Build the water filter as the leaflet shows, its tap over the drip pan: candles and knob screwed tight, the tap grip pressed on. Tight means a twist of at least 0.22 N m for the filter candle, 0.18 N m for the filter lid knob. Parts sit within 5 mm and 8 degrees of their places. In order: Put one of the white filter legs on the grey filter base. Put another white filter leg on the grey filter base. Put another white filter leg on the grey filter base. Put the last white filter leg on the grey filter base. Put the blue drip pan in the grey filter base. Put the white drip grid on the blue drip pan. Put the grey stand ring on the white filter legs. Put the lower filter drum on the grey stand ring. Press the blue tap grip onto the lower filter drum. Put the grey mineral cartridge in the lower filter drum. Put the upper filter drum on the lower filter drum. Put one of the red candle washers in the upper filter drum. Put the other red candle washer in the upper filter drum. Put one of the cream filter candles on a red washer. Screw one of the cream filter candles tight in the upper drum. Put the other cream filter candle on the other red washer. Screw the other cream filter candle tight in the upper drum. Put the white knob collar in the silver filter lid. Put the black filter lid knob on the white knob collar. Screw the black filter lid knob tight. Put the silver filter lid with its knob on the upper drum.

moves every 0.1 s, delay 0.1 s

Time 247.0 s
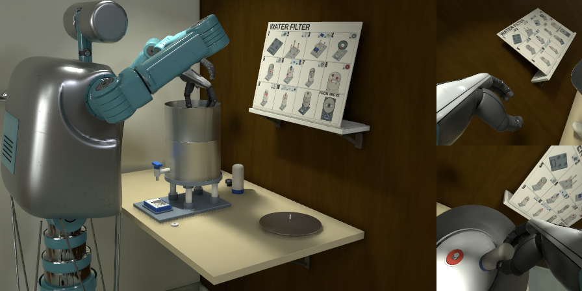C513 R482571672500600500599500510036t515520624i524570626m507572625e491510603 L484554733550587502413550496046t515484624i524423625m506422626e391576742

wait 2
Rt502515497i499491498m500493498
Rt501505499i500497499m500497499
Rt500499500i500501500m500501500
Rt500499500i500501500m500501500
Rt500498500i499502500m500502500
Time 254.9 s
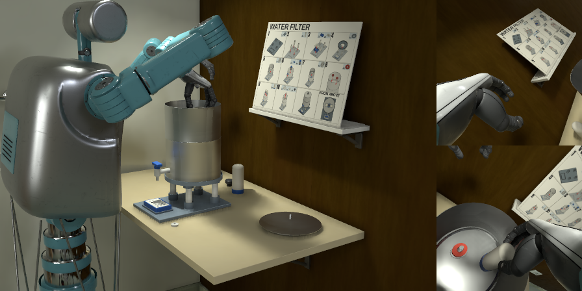C513 R482571672500600501593500538035t511521624i525570625m506572625e494511598 L484553733550587502413550496046t515484624i524423625m506422626e391576742

R500505499500517500500t509531490
R499505500500515500500
hold
R500505499
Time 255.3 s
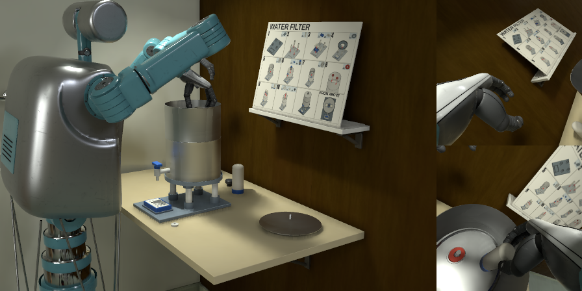C513 R482571672500600501597499523035t511521624i525570625m506572625e491510602 L484553733550587502413550496046t515484624i524423625m506422626e391576742

Rt511531491m500484495
R500505499499501501500t510527493i497486497m500486496 L501501500t500502500i500498500m500498500
Rt504511498i499494499m500494499 L506511499500502502500t500506500i500494500m500494500
Rt499500500i500501500m499500500 L512525498501505505500
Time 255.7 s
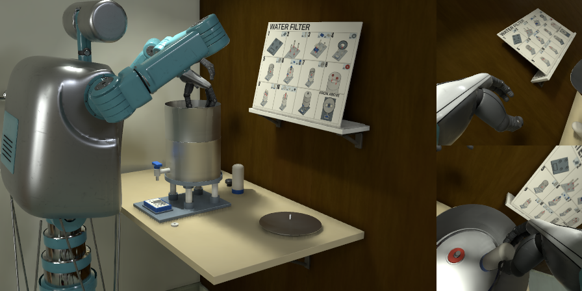C513 R482571672500600501598500521035t511521624i525570625m507572625e491510602 L484554732550587502413550496048t515484624i524422625m506421626e391576742

Rt500499500m499501500 L518538497501508508500
Rt500499500i500502500m500502500 L522546496501509510500
Rt501498500i500502500m500502500 L524550495502510510500
Rt501495500i500505500m500504500 L523550495502510510500
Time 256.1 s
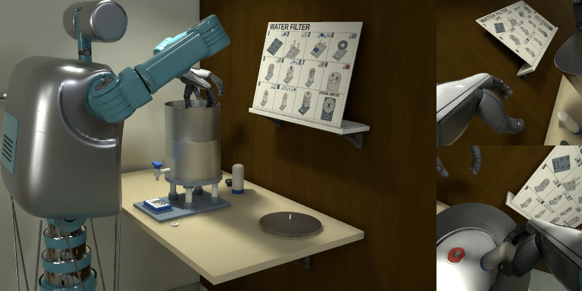C513 R482572671500600500598500521040t510519624i525572625m506575625e491510602 L492571731538592498408538507057t515489624i524417625m506417626e394579739

Rt503496500i499506500m500504500 L523550495502510510500
R500499500t503498500m500502500 L524550495502510510500
R500490500i499501500 L524549492502511511500
R500478500t502501501 L524549489502511511500
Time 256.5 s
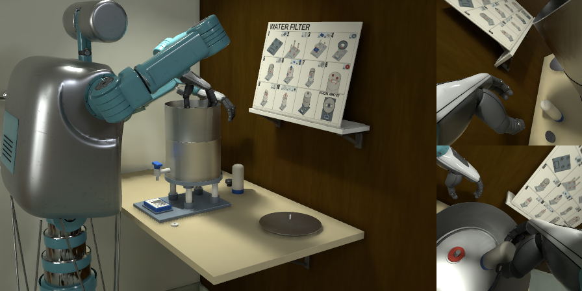C513 R482572671500600500598500521048t513515624i525578625m506578625e491510602 L502593729523597496406524523057t515489624i524417625m506417626e402581734

R502469498500499500500 L524546484502510510500
R505466494500498500500 L524544480503510510500
R514472484500494500500 L522536478504509508500
R524481472500490500500 L519529478503508507500
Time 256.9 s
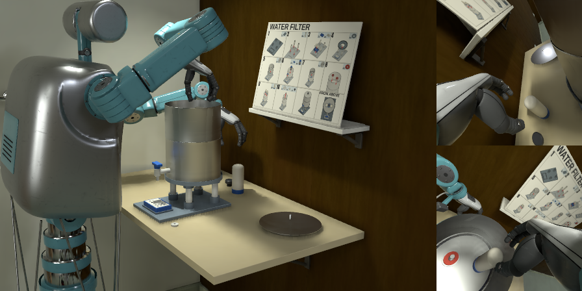C513 R484559670500600500597500523047t515516625i524577625m506578625e490506599 L511612721507600497408508538057t515489624i524417625m506417626e416579725

R530487465500488500500 L514522482503505505500
R532491463500487500500e515510444 L510514487502504504500
R532493463500486500500e511513443 L505507494
R532492463500486500500
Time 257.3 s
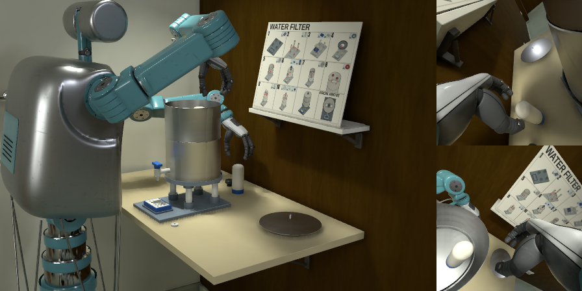C513 R496554655500600500591500540047t515516625i524577625m506578625e497508578 L517620715500600500411500546057t515489624i524417625m506417626e426575715

R532492463500486500500 L500501500
R532493463499487500500
R529493465499488500500
R526493470500489500500
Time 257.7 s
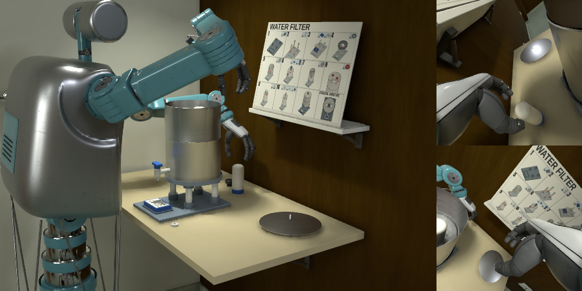C513 R510550639500600500582500558047t515516625i524577625m506578625e499517555 L517621714500600500411500546057t515489624i524417625m506417626e427574714

R521495476500491500500
R516497482500493500500
R509498489499496500500
R503499496
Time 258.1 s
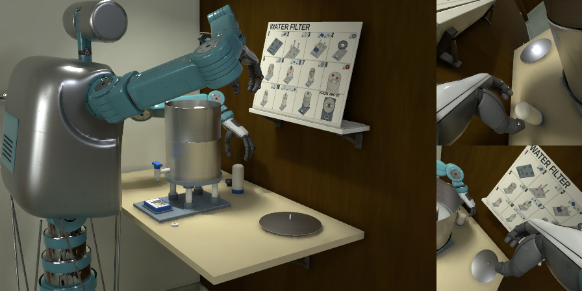C513 R518548630500600500574500568047t515516625i524577625m506578625e498523544 L517621714500600500411500546057t515489624i524417625m506417626e427574714

hold
hold
L500509499t500497500i500502500m500502500
L500517498501500500500t500493500i500505500m500505500
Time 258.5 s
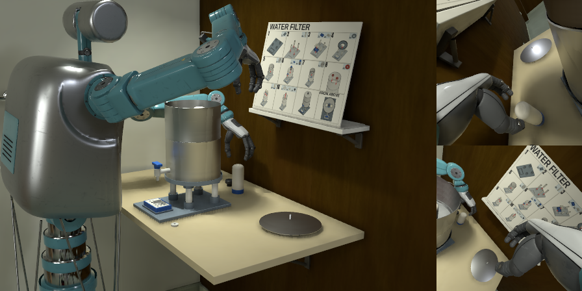C513 R519548629500600500573500568047t515516625i524577625m506578625e498523543 L517621715500600500411500546057t515489624i524417625m506417626e427574714

L500521498m500505500
L500519499t500495500i500505500m500505500
L500515500t500496500i500505500m500505500
L500512500t500497500i500505500m500505500
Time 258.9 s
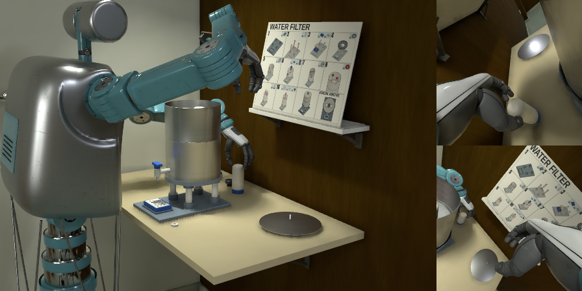C513 R519548629500600500573500568047t515516625i524577625m506578625e498523543 L517629714500600500411500546045t515483624i524422625m506422626e428577712

L500507500t500497500i500505500m500505500
Lt500497500i500505500m500506500
Lt500501500i499500500m500501500
Lt500495499i499502499m500502499
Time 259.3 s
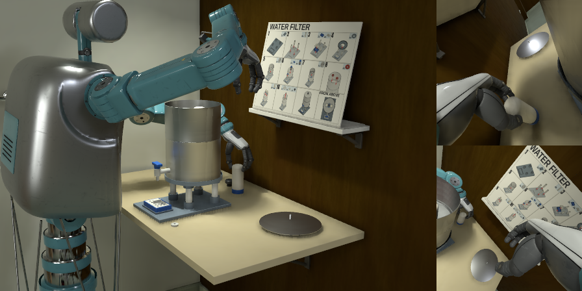C513 R519548629500600500573500568047t515516625i524577625m506578625e498523543 L517631714500600500411500546038t515481624i524427626m506427626e428577711

Lt501488498i499504499m500504498
Lt501484497i500507499m500507498
Lm500507498
Lt501485497i499509499m500508498
L500498500m500509498
L500488500
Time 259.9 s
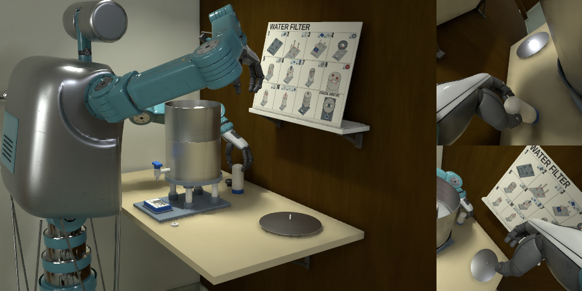C513 R519548629500600500573500568047t515516625i524577625m506578625e498523543 L517632714500600500411500546036t515479624i524427625m506427625e428577711

L500476500
L500472500
L500476500
L500485500
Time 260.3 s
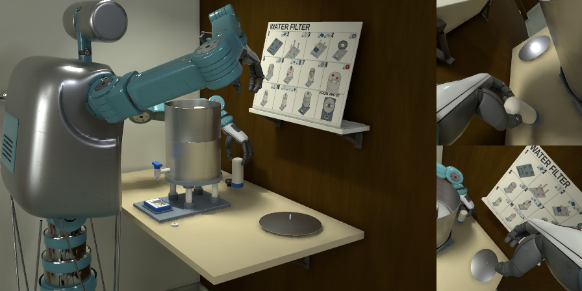C513 R519548629500600500573500568047t515516625i524577625m506578625e498523543 L517624714500600501411500546036t515479624i524428626m507428626e427576713

L500494500
hold
hold
R500497500 L500497500
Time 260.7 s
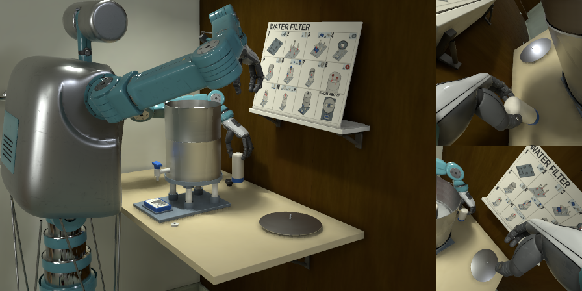C513 R519548629500600500573500568047t515516625i524577625m506578625e498523543 L517620714500600501411500546036t515479624i524428626m507428626e427575714

R499490500e504503503 L500489500e501490495
R499481499501500499500e507503506 L500479500e502481489
R499475499e506500509 L500473499500500499500e502475487
R499475499e505495510 L499475499e502473487
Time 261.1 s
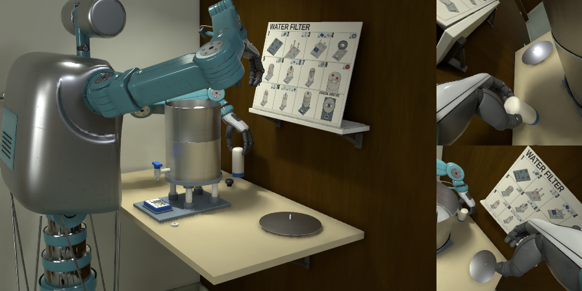C513 R518542629501600501574499568047t515516625i524577625m506578625e499524545 L517614714500600500411500546036t515479624i524428626m507428626e427571712

R500478501e503492509 L500478500e504469486
R501482501e502492507 L500482500e505466486
R501488501e501494506 L500487500e507460485
R501496500499500501500e502500505 L500496500500500501500e506473489
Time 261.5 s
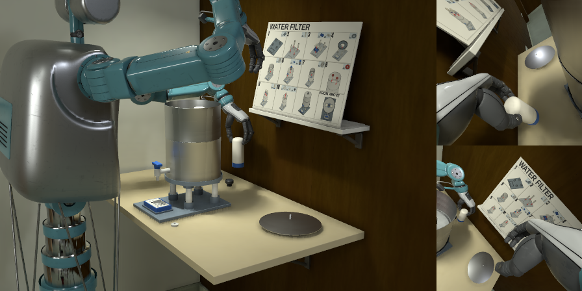C513 R518533629501600501574499568047t515516625i524577625m506578625e500521548 L517605714501600500411501546036t515479624i524428626m507428626e429558706

Re502503503 Le504491495
R501501501
hold
hold
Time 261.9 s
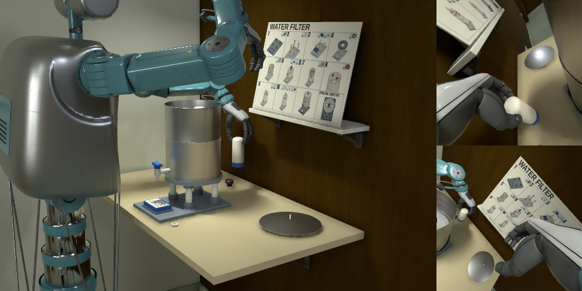C513 R519533629499600500573501568047t515516625i524577625m506578625e501522550 L517605714500600500411500546036t515479624i524428626m507428626e430551703

L493495510501496499500
L486493520501492499500e477531523
L479483522500489500500e472529527
L477467516499486500500
